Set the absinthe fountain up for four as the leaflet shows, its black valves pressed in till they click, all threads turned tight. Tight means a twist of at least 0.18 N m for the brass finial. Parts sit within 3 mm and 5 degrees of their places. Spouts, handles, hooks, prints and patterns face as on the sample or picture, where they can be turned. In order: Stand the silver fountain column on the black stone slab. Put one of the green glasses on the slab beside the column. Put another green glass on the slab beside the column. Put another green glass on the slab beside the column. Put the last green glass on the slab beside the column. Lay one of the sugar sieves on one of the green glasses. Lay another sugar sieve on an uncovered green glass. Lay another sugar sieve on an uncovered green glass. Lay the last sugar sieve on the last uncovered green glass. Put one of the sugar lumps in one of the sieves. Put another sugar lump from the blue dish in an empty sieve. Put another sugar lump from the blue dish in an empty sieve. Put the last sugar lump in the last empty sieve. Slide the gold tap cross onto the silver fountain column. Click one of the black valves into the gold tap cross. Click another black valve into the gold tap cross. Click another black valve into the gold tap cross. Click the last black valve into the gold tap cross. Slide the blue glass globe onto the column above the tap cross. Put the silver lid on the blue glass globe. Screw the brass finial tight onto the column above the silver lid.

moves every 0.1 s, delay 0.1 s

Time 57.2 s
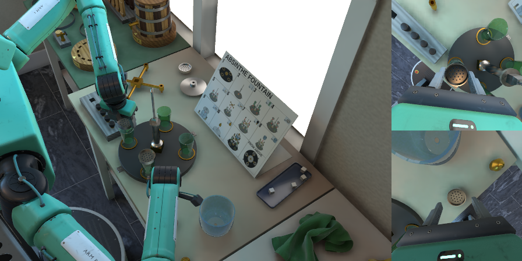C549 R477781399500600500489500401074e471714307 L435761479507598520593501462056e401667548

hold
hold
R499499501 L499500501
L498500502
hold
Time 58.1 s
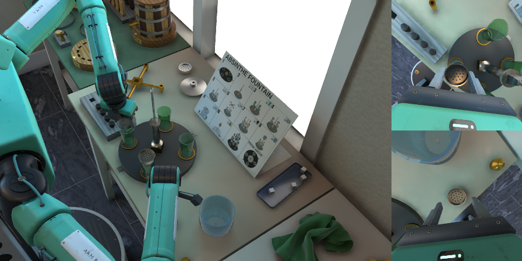C549 R476781399500600500489500401074e471714307 L435761480507598520593501462056e400667548

R499510500 L498507500
R499516500 L499510500
R499520501 L499510501
R499519501 L499509501
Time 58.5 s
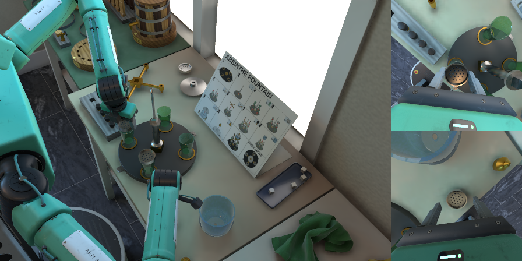C549 R477786399500600500489500401080e471715307 L435765479507598519593501462056e402669548

R498514500 L499508500
R499508500 L499505500
L498502500
hold
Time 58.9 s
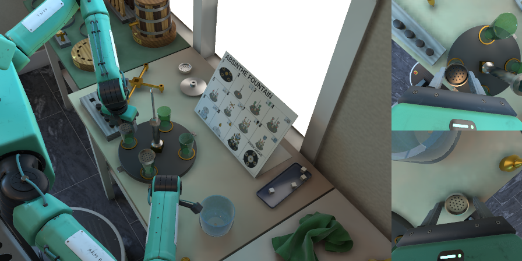C549 R477792399499600500489500401080e471718308 L435768479507598519593500462056e403671548

hold
hold
R499499500499500500473 L499500501500500500518
hold
hold
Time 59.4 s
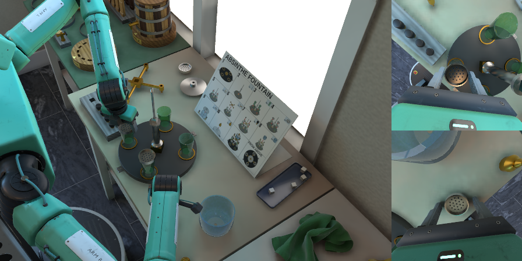C549 R477792399499600499489499401067e471718309 L435768480507598519593500462071e403671548

hold
R498496501500499500500 L498494500
R498490501 L499486500
R499484501500497500500 L500480506499502500500
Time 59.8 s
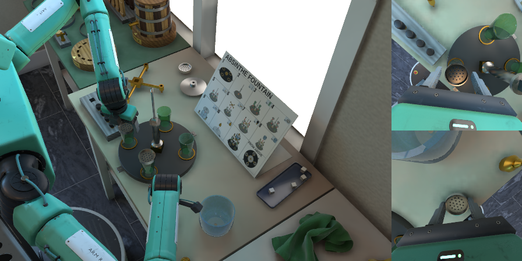C549 R476791399499600499490499401055e472718309 L435766480507598519593501462074e403671548

R499479502500494500500 L502479517499505501500
R500475508500492499500e506490505 L504485531498507502500e472497523
R502473516500490500500 L508496544498508501500e467504529
R503474523500489500500 L509504551498509501500
